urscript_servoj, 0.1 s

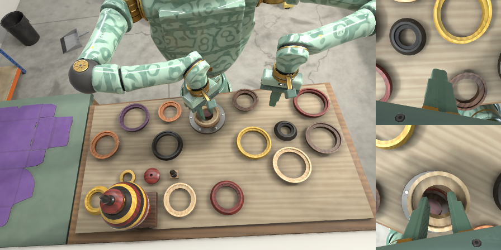R joints 101 21 -98 120 106 -93 92, 389 -14 971, 17 12 -98, 60 -80 0, 27. L joints 109 59 -102 136 112 -94 88, 383 213 992, 16 -6 -99, -31 -95 1, 0. Torso joints 317. Base. Camera 771 -21 1679, -43 -8 -90, 5 99 -11
servoj([1.7648, 0.3686, -1.7018, 2.1024, 1.8497, -1.6187, 1.6066]) # right
rq_move(193) # right
servoj([1.8978, 1.0339, -1.7802, 2.3692, 1.9563, -1.6469, 1.5277]) # left
rq_move(255) # left
set_torso([0.317])
set_base([0.000, 0.000, 0.0000])

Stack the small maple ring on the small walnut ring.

servoj([1.7635, 0.3497, -1.7362, 2.1803, 1.8065, -1.6116, 1.7248]) # right
rq_move(180) # right
servoj([1.9018, 1.1311, -1.7869, 2.3257, 1.9939, -1.6812, 1.4401]) # left
rq_move(254) # left
set_base([0.000, 0.000, -0.0002])
